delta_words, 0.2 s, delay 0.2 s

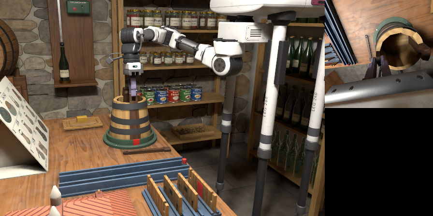R -115 282 1150, 5 99 -12, -34 13 93, 13. Base. Camera 502, 0 29 96, 100 -2 0

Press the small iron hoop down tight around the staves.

R right 1 down 18 near 2 tipaway 0 B500500500
